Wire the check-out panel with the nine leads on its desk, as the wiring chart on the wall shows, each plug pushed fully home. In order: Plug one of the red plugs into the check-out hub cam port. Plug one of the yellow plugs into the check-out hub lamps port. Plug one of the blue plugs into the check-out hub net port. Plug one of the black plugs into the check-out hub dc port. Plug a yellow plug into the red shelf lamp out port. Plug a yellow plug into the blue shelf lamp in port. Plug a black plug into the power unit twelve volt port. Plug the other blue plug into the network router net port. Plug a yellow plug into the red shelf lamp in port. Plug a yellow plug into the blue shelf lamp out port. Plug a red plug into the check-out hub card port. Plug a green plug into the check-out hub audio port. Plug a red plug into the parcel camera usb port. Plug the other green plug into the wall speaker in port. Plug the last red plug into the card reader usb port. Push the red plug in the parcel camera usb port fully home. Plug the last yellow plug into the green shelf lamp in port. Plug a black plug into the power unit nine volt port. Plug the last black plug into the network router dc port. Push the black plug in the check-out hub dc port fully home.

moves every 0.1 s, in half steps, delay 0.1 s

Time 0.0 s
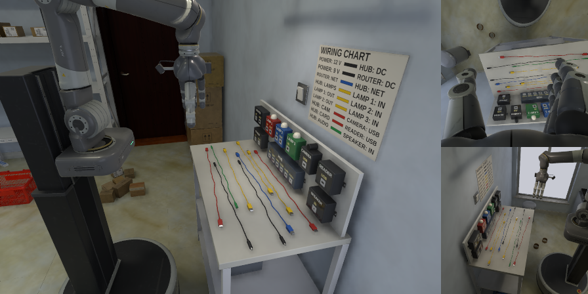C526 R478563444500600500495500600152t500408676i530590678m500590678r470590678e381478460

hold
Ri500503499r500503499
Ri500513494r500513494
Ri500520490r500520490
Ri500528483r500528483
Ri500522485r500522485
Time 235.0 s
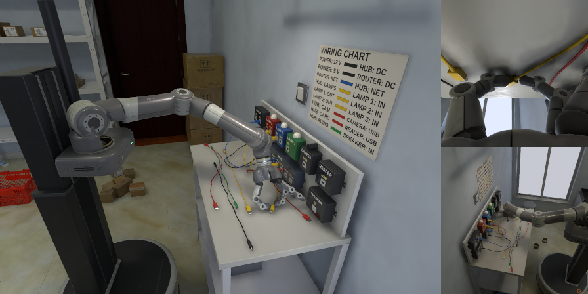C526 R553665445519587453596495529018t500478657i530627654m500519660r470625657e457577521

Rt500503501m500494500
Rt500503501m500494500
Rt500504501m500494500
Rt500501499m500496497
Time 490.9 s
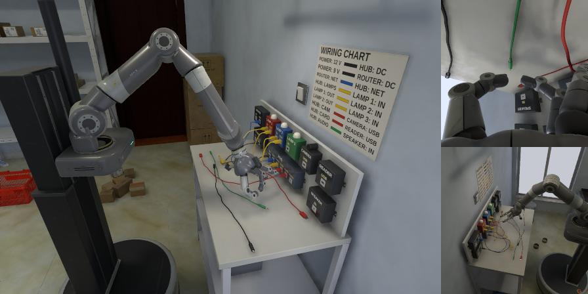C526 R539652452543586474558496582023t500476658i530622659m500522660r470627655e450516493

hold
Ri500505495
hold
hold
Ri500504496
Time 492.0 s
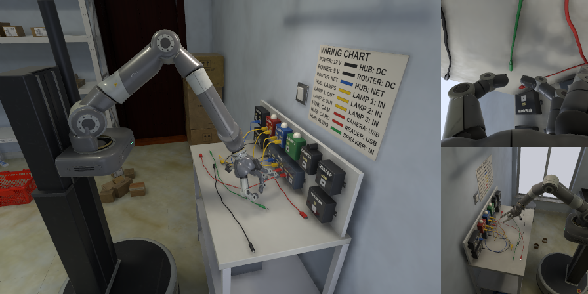C526 R540655451543586473558496581022t500476658i530626656m500522660r470626655e452518492

R505542489
R503532494
R500524500500500500500
R500518500
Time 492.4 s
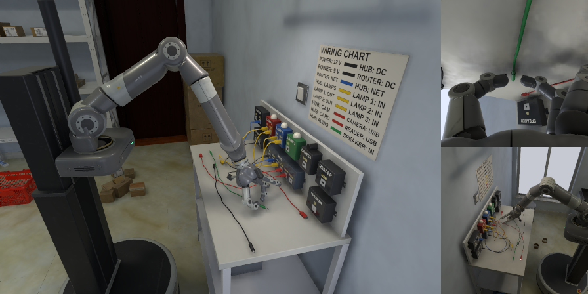C526 R541663448542587474559496581022t500476658i530626656m500522660r470626655e457524489

R500512498i500505495
R500510498i500505495
R500510500
hold
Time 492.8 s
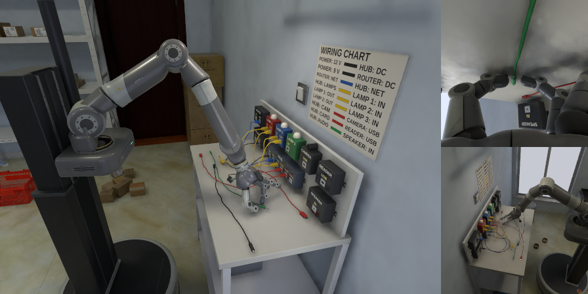C526 R541665448543587474559495581021t500477656i530630652m500522660r470626655e459525489

Ri500499500
Ri500497504
Rt500502502i500493507m500496500r500498501
Rt500503502
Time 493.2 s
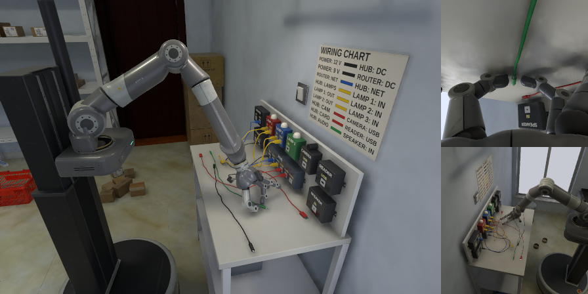C526 R541665448542587474559496581021t500477656i530630652m500522660r470626655e459526489

Rm500496501
Rt500503501m500496500
Rt500503501m500495500
Rm500495500
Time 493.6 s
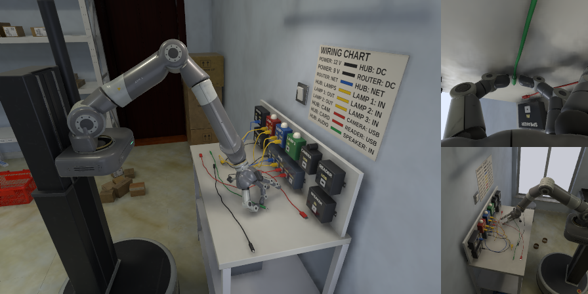C526 R541665448542587474559495581015t500480657i530629653m500517660r470624657e459525489

Rt500498501i500496504m500495500
Rt500497501m500495500
Rm500495500
Rm500495500
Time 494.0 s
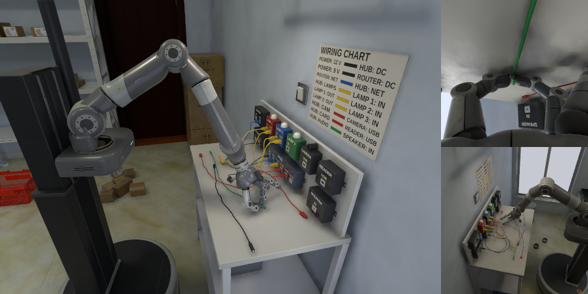C526 R541665448543587474559495581008t500480656i530629653m500512660r470624657e459525488

Rt500502500i500495504m500496497r500500501
Ri500494505r500499502
R498508500t500504500i500493506m500497498r500496504
R498500500r500495504
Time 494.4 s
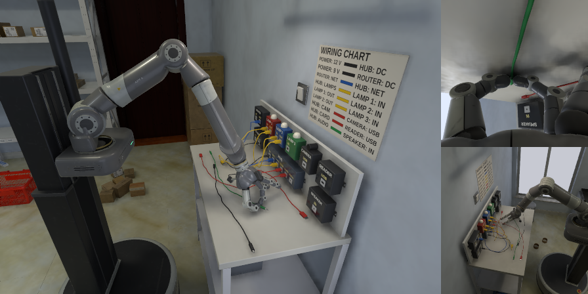C526 R541665448543587475559495581004t500480656i530628654m500507658r470625656e459525488

R498490500t500504500m500497499r500496503
R500476500t500505499i500493506m500495498r500496503
R500466500i500493506m500493497r500494505
R500456500t500506498i500493505m500492496r500493505
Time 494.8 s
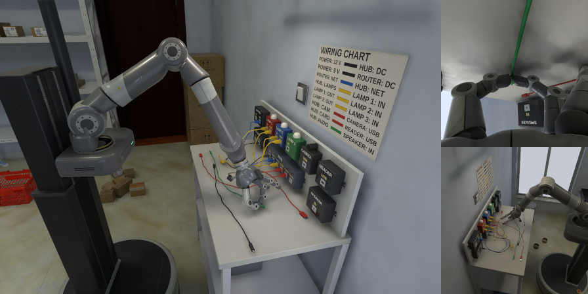C526 R541663448542587474559495581003t500482657i530622659m500508659r470619661e457523489

R500452500t500506497i500492506m500491495r500492506
R500458500t500507497i500492506m500490495r500493505
R500470500i500492505m500489494r500492505
R500486500t500508496i500492505m500488493r500493505
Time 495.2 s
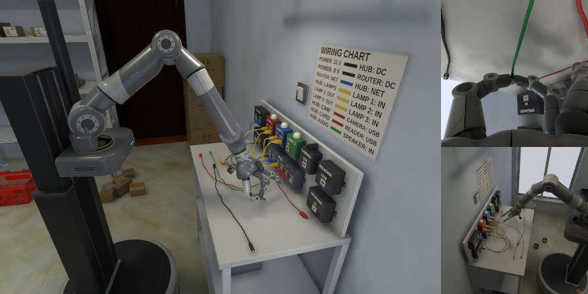C526 R541653448542587474559496581002t500482658i530613666m500508660r470611668e453517489

Ri500492505r500493504
Ri500492504r500494503
Ri500492504r500497501
R500498500i500492504r500496502
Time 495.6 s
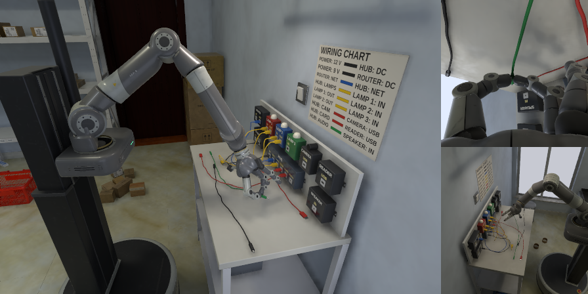C526 R541652448542587474559496581002t500482658i530603672m500508660r470602673e452516489

R502494504500496498500m500488493r500495502
R505488509502490496500
R508482515503482494500
R513476521503474494500t500509495i500499501m500487493r500498501
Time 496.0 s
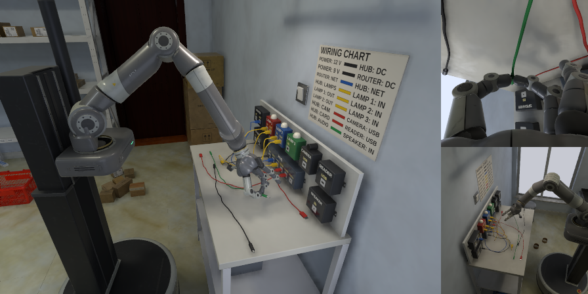C526 R542650449544586475556495583002t500482658i530596675m500508660r470596676e451515488

R515476526505468493500t500511494m500485491
R518482532507466493500t500512493m500483489
R518488532507464495500t500513492m500481487
R520494534508462497500t500514491m500480486r500501500
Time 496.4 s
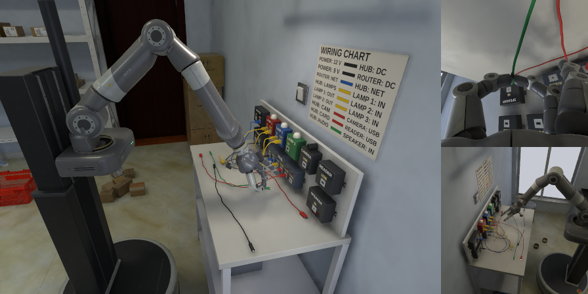C526 R545646455553584489536490593002t500483658i530595676m500508661r470595676e450509473

R520498534508462497500t500515491i500501499m500478486r500502499
R520500534508462497500i500502499m500478485r500502499
R520504536508462499500t500516490m500477484
R522508536506462499500
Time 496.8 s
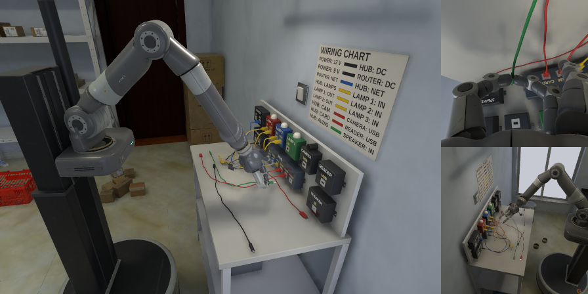C526 R549645463555583507509486599002t500483659i530596676m500508661r470596676e451510452

R522522536500464504500t500517489m500476483
R524534535497468506500i500499500r500499500
R534536530497478506500
R543530521498488504500i500498501r500498501
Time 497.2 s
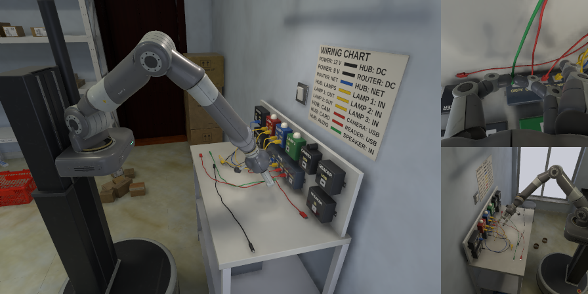C526 R554649472549585521483486597002t500483659i530597675m500508661r470596676e455519437

R538520516
R525512509t500514491i500498501m500480486r500498501e517522510
R515504504t500512493i500498501m500482489r500498501e509510509
R508502501t500509495i500497501m500487492r500497501e504506503
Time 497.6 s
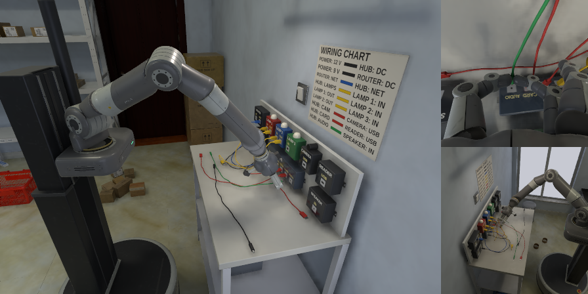C526 R562654475546586523478486596002t500483659i530595676m500508661r470595676e461528437

Ri500499501r500499500e502502502
R502500500
R500500500i500501500r500502499
hold
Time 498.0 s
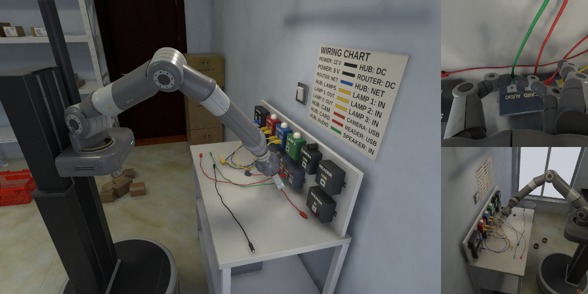C526 R563655475546586523478486596002t500483659i530594677m500508661r470593677e462529437

Ri500508496r500507497
Ri500514492r500514492
Ri500514492r500514492
Ri500514491r500514492
Ri500514491r500514491
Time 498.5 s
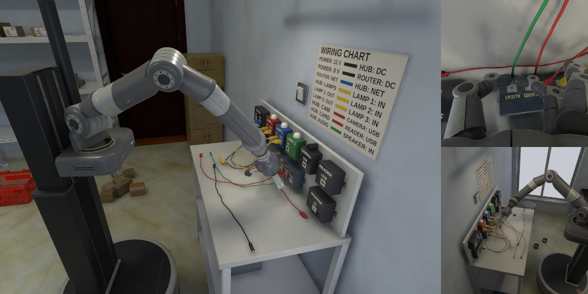C526 R563655475546586523478486596002t500483659i530605671m500508661r470605670e462529437

Ri500513490r500512491
Ri500512490r500511492
hold
hold
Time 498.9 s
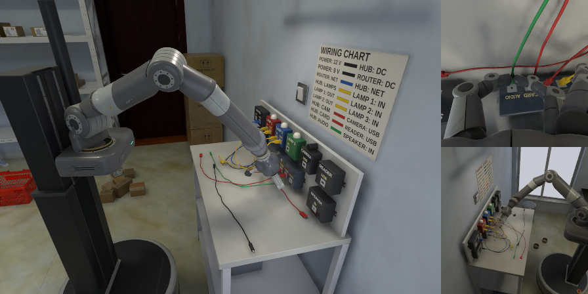C526 R563655475546586523478486596002t500483659i530621660m500508661r470620660e462529437

hold
R508498501
R514496502500498500500
R517498504
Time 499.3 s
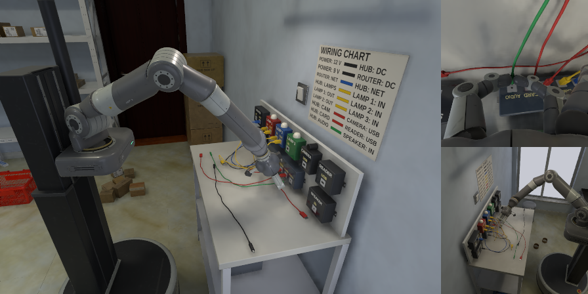C526 R564654475546586523478486597002t500483659i530626656m500508661r470624658e462529437

R516498502
R515500504
R515502504
R510502503
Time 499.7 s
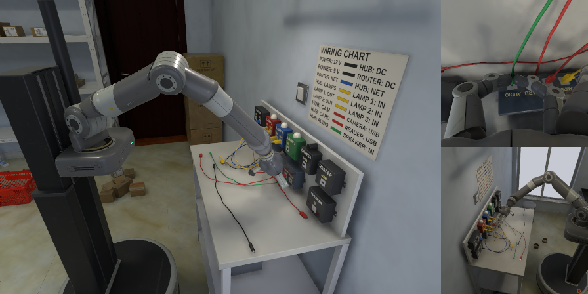C526 R568654476546586523477486596002t500483659i530626656m500508661r470624658e463531438

R510500501
hold
hold
hold
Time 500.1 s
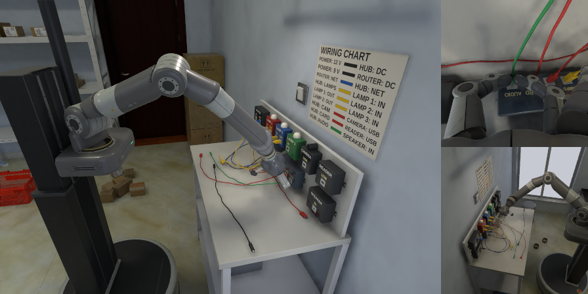C526 R569655476545586523477486596002t500483659i530626656m500508661r470624658e464533438

R506498501
R510498503500500496500
R508498503501498488500
R504500502500498480500
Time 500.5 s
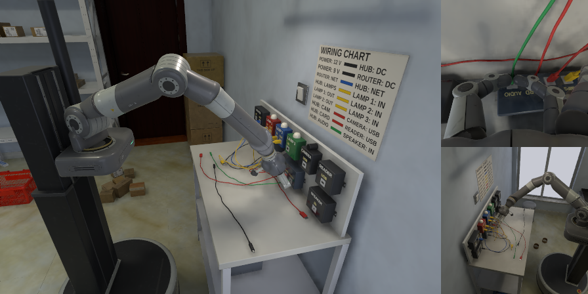C526 R570655477547585523477487596002t500483659i530626656m500508661r470624658e465533438

R502500500499496476500
R502500502501496474500
R502502502501496474500
R502502502499496476500
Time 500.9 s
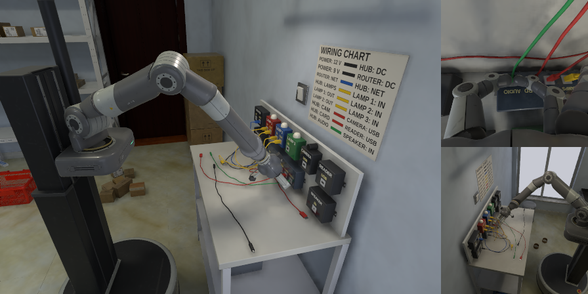C526 R571655477561575525472491596002t500483659i530626656m500508661r470624658e463531438

R504500502500498486500
hold
hold
hold
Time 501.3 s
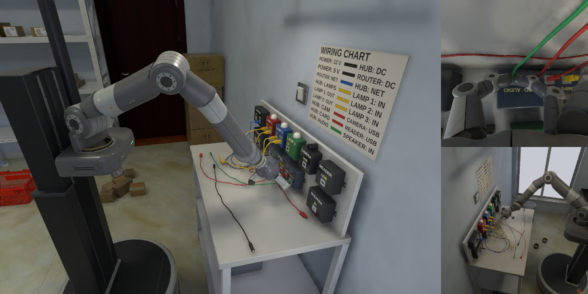C526 R571655476567569526471493595002t500483659i530626656m500508661r470624658e464531439

hold
R502500502t500505497m500492495r500502498
R500500502t500501499m500498499r500501500
Rt500499500m500501500
Rt500497500m500503500
Rt500496500m500504500r500502499
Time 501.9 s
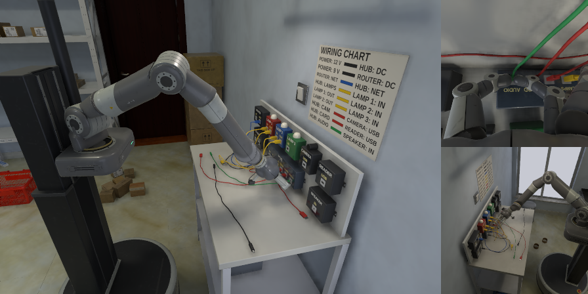C526 R571655477567569526471493595002t500483659i530626656m500508661r470622659e464531439

Rt500493500m500509500
Rt500496500i500500501m500508500r500502498
Rt500500499m500506499r500502498
R498500500502500498500
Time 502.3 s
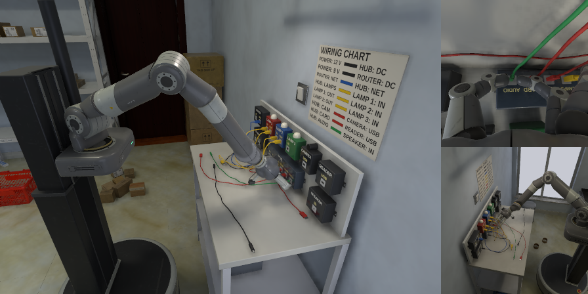C526 R571655477567569526470493595015t500477659i530626655m500516661r470623658e464531439

R498502500506500497500
R498504498508502499500t500502500
R500502496510502499500
R498502500510500497500
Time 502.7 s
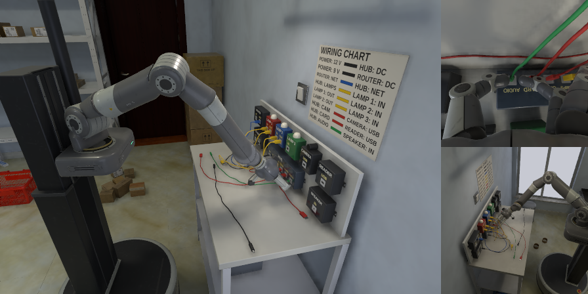C526 R571655477568568527471490595016t500479658i530624657m500518660r470624657e463532436

R498502498508500497500
R498502500508500497500
R498502500510502497500
R498502498510502497500
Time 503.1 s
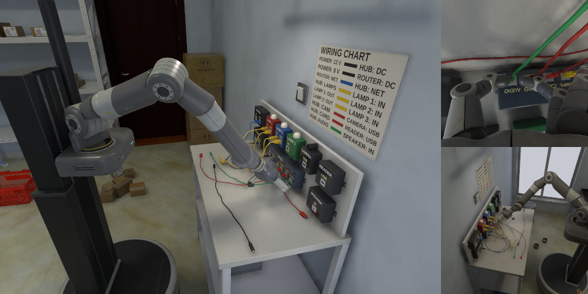C526 R570655477570565531471485595015t500480658i530624658m500518660r470624657e463536430

R498502500510500497500
R498502498508500499500
R500502498508500499500
hold
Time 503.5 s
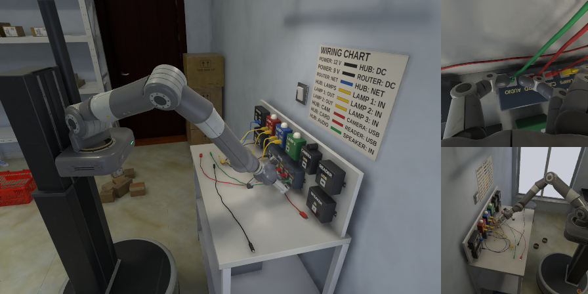C526 R570656477571561535472479594015t500480658i530624658m500518660r470624657e462539424

hold
hold
hold
Rt500505500m500495500
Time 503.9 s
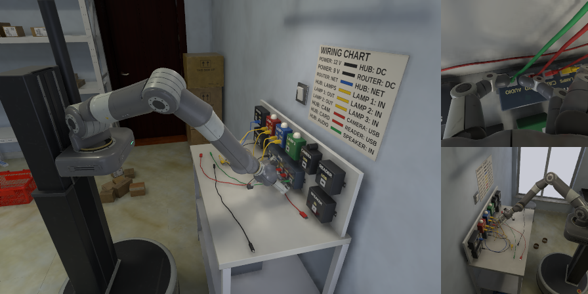C526 R570656477571560536472477593015t500480658i530624658m500518660r470624657e462541421

hold
Rm500495500
Rt500504500m500495500
Rt500498500m500495500
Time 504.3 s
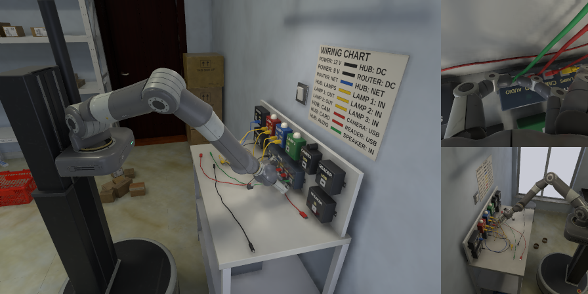C526 R570656476571560536472477593006t500484658i530624658m500513660r470624657e462541421

Rm500495500
Rt500505496i500499501m500492495r500497502
Rt500512493i500496504m500486490r500493506
R500500500t500517490i500492507m500478484r500492506
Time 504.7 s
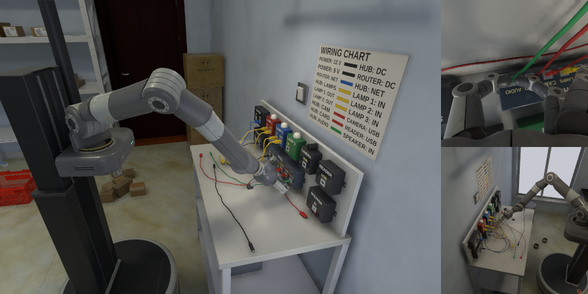C526 R570656477571560536472477593003t500483658i530624658m500509660r470623658e462541421

Ri500491507r500492506
Ri500492506r500492506
Rt500517490i500492506r500492505
Ri500492505r500492505
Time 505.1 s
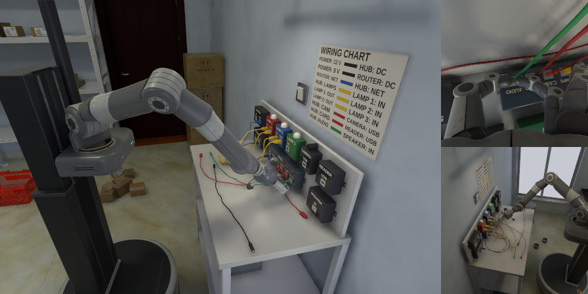C526 R570656476571560536472477593002t500484658i530614666m500510660r470613666e462541421

Ri500492505m500477484r500492505
Ri500496503r500492504
Ri500509493r500507496
Ri500512492r500514491
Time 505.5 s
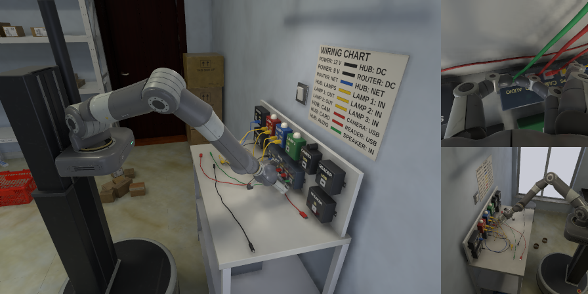C526 R570656476571560536472477593002t500484658i530608670m500510660r470603671e462541421

Ri500505496
Ri500505496r500512491
Ri500505496r500509492
Rr500508494
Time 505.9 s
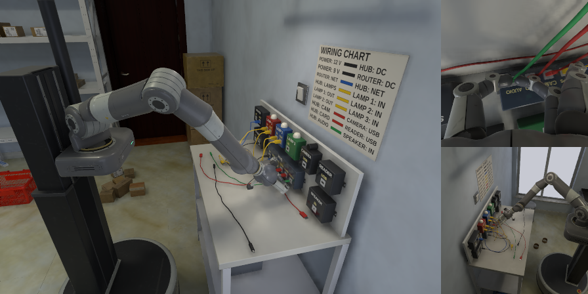C526 R570656476571560536472477593002t500484658i530612667m500510660r470621660e462541421

hold
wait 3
Ri500505496
hold
Ri500505496
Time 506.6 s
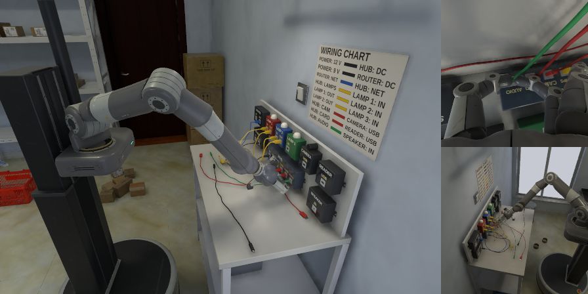C526 R570656476571560536472477593002t500484658i530616664m500510660r470626655e462541421

Ri500505496
Ri500505496
Ri500505495
hold
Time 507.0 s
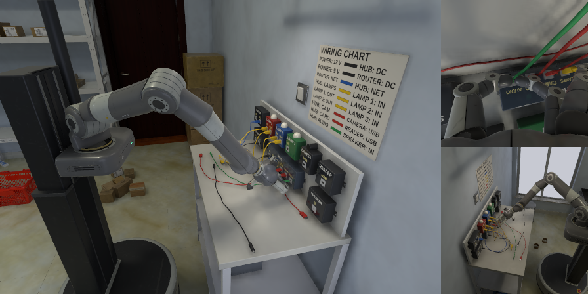C526 R570656476571560536472477593002t500484658i530623659m500510660r470626655e462541422

hold
hold
R504498503
R509496505
R511494507
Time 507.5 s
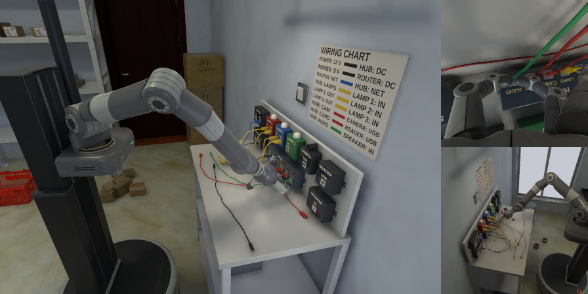C526 R570656476571560536472477593002t500484658i530626656m500510660r470626655e462541422

R515496508
R517496508
R519494508
R521496509
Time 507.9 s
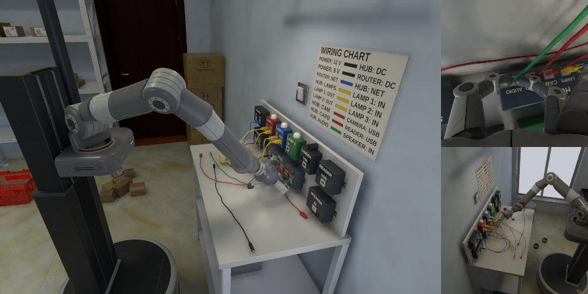C526 R571656476571561536473477593002t500484658i530626656m500510660r470626655e462541422

R519496508
R519496510
hold
hold
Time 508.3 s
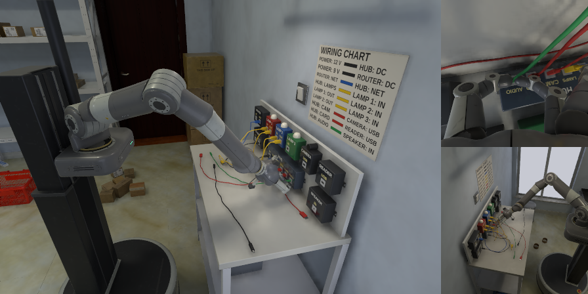C526 R572656477571561536473477593003t500484658i530626656m500510660r470626655e462542422

hold
R513496506
R507498505
R502500504e499506494
R498500502e497504492
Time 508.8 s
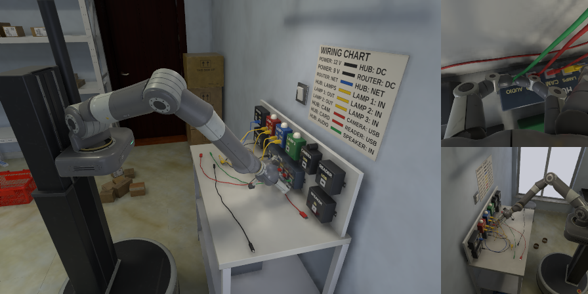C526 R571656477571560536472477593002t500484658i530626656m500510660r470626655e462541422

R496502502e500502496
Re500502498
R497500504500500500500
hold
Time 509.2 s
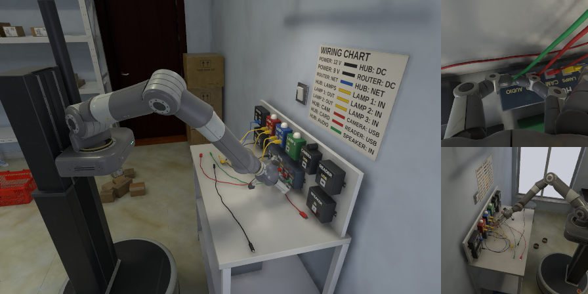C526 R571656477571560536472477593002t500485658i530626656m500510660r470626655e462542421

hold
R498500502t500499500i500499501m500497497r500499502
Rt500490501m500514499
Rt500488501m500516499
Rt500489500m500515500
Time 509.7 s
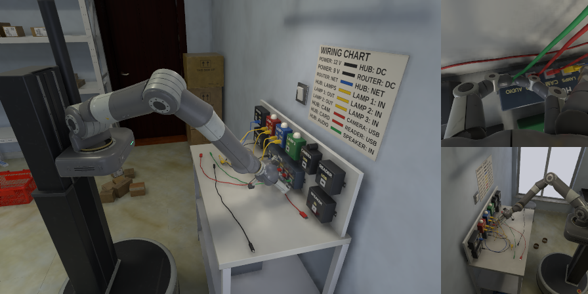C526 R571656477571560536472477593005t500482658i530625656m500511659r470626656e462541422

R494492497t500497499m500504501
R489480495t500501499m500499501
R487474495497500504500m500497501
R486476498491498511500t500502500
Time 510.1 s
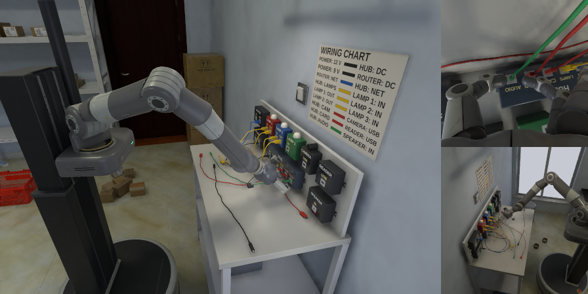C526 R570654476572560536472477593026t500474658i530625657m500524660r470624658e461539421

R484474498486496518500
R483472496480498521500
R485470496481498523500
R486470498481498523500
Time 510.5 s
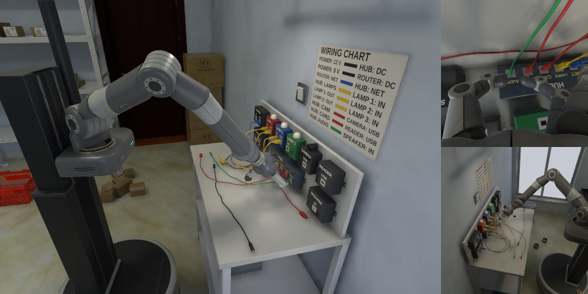C526 R566648475564571531473483595022t500476658i530625657m500522660r470624658e458528429

R487476494482498520500
R490482497488498516500
R494488499491500511500
R496492498495500507500
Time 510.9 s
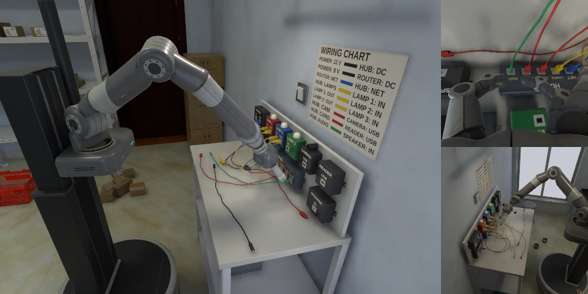C526 R563643475553582523473491596022t500476658i530625657m500522660r470624658e456521436

R498494500497500504500
hold
hold
hold
